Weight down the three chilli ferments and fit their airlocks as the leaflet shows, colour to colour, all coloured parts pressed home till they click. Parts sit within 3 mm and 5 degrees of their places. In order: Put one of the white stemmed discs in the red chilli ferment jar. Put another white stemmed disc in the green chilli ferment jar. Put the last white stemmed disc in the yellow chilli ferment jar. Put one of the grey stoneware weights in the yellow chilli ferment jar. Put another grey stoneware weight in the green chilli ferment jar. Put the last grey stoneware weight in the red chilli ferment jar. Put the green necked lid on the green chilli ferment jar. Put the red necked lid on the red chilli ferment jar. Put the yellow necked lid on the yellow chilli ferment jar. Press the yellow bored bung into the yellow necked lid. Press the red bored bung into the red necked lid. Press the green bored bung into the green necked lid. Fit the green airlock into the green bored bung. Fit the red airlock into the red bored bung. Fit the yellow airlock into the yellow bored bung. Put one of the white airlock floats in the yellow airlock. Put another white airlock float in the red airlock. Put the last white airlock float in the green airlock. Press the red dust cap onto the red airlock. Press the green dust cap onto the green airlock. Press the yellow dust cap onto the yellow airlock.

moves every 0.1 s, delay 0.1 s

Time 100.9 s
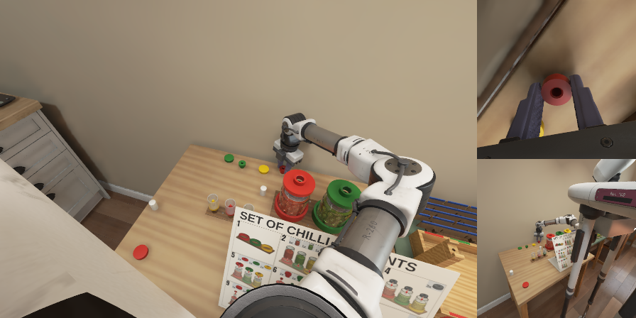C547 R544666388500600500556500417030e572579306

R500498500
R500488498
R500476496500501500500
R500461491500504500500
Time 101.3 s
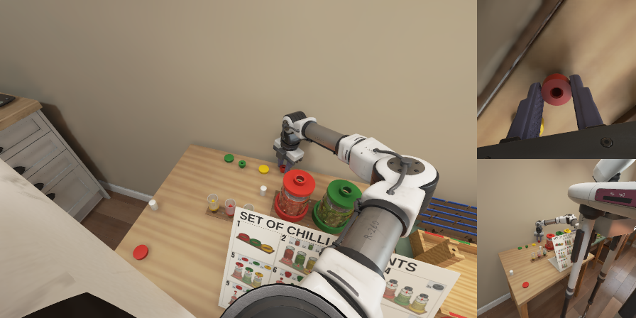C547 R544663388500600500556500417029e573578306

R499450485500508500500
R499444478500515500500
R499443473500521500500
R499445467499526500500
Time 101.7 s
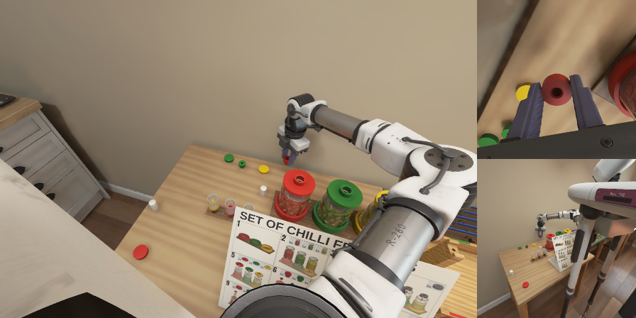C547 R544642381500600501542501409029e577566300

R500449461499529501500
R500457454499529501500e515473460
R501465449499526500500e517484457
R501476449499519500500e519499458
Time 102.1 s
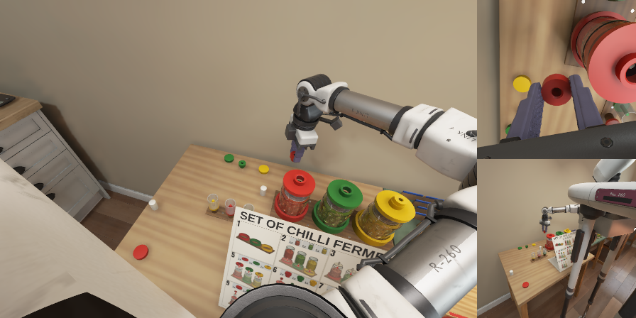C547 R544622364500600501503501400029e583551285

R501486454499513501500e517504461
R501496465
R501502477499502500500
R500504489
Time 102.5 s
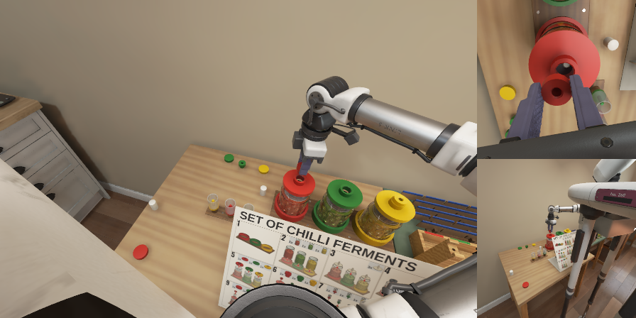C547 R544616347500600500487500401029e589551269

hold
hold
hold
R500507500
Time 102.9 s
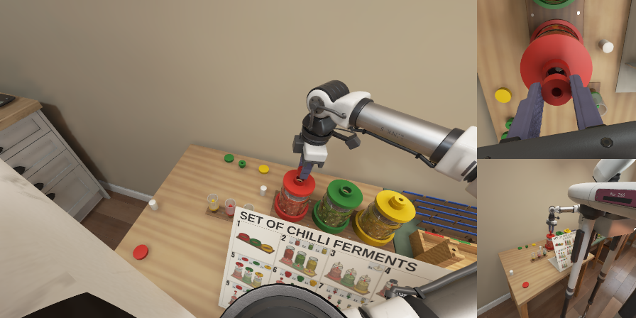C547 R544617345500600500487500401029e590551267

R500514500
R500517500
R500516500
R500515500
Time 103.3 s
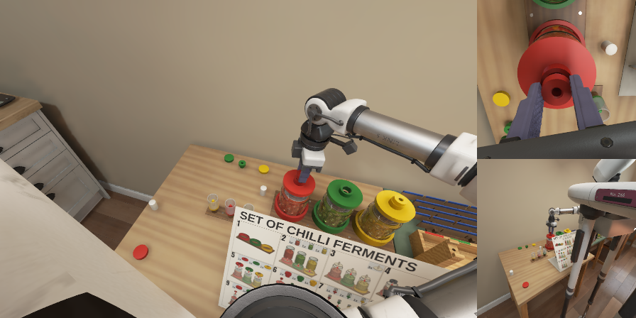C547 R544622345500600500487500401029e590553267

R500516500
R500515500
hold
R500506500
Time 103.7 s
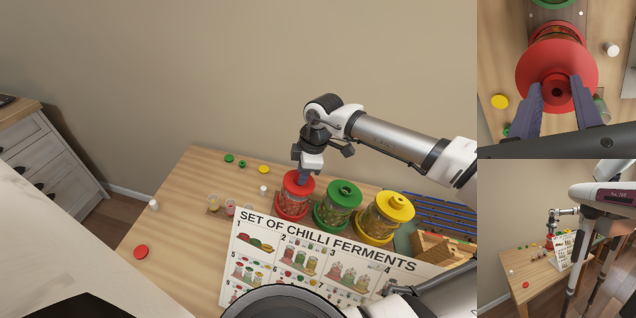C547 R544624345500600500487500401029e591554269

R500502500
R500501500
hold
hold
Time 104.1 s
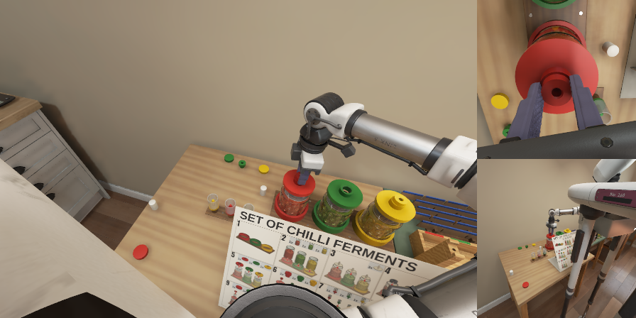C547 R544624345500600500487500401029e590554268

R500501500500500500516
hold
hold
hold
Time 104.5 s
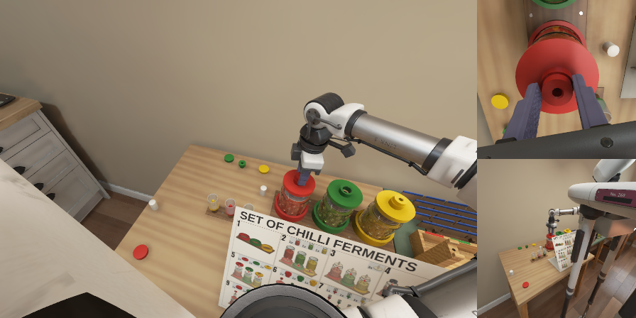C547 R544624345500600500487500401042e590554268

hold
hold
R500495500
R500487500
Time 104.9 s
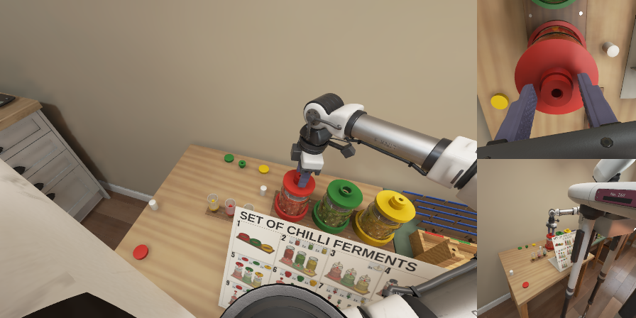C547 R544624345500600500487500401045e590554268

R495485503
R487489509
R476495518
R465501527
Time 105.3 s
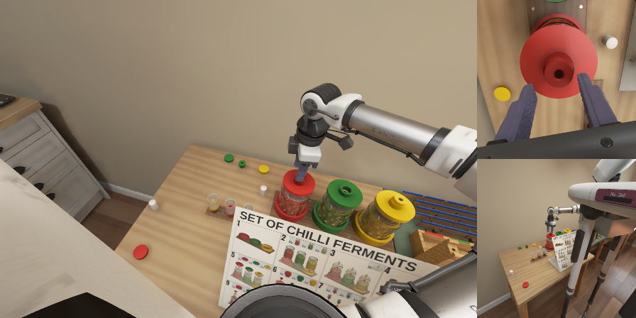C547 R541619348500600500487500401045e589552270

R458508534
R457513538
R459519539501500501503
R461525540
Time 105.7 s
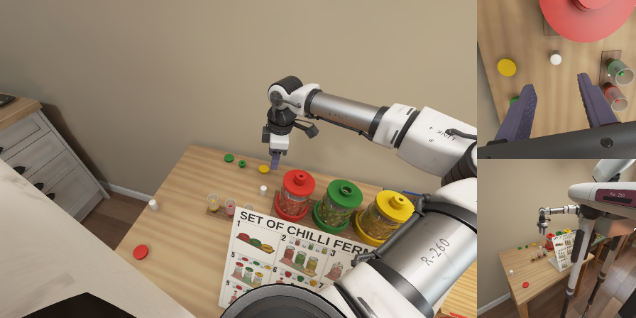C547 R524623362500600499487499401045e581553289

R465530540501501500500
R470535541
R475539540500501500500
R479542539
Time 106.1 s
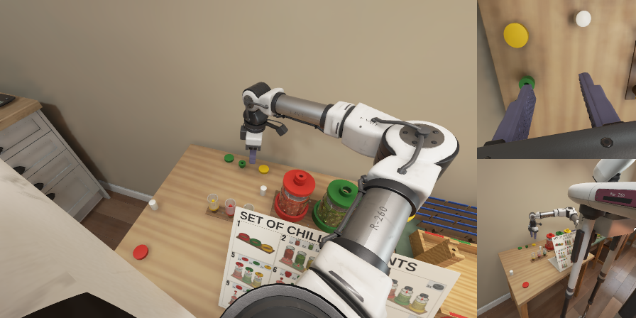C547 R510636379500600500486500401048e568561308

R483542535
R487539529501501500500
R492532522
R496524515
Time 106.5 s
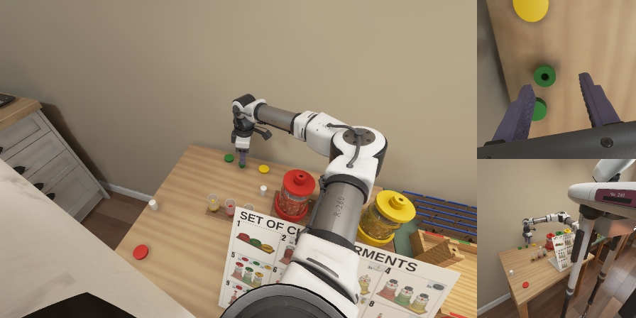C547 R503653392500600499485499401048e555573320

R499515508
hold
hold
R500500500
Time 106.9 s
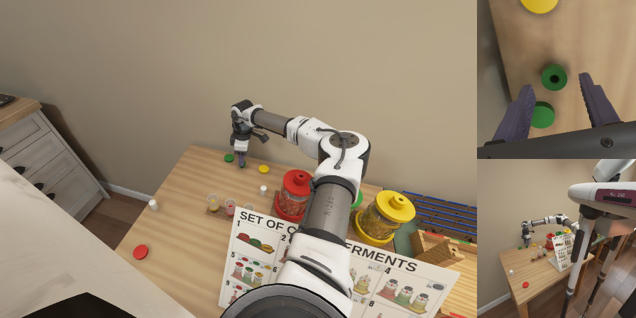C547 R502658395500600499485499401048e552577323

hold
R500505501
R501512501
R501517501
